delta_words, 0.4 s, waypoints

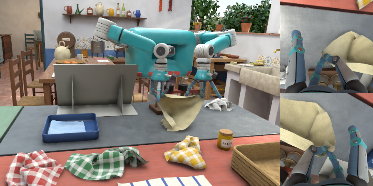R 106 309 1092, 1 100 -3, -99 2 16, 0, tips 0 -5 121, 75 0 122, 0 8 122, -75 0 122. L 314 305 1111, 3 99 -13, -44 -10 -89, 0, tips 0 0 123, 83 0 119, 0 -8 125, -76 0 122. Base. Camera 452, 1 26 96, 100 -4 0

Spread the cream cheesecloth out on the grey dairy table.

R right 5 up 30 near 12 tipnear 1 cw 15 tipright 1t500525479i500500500m500464466r500500500 L right 15 up 36 near 3 tipnear 2 ccw 9 tipleft 1t500470473i502500498m500542456r500500500
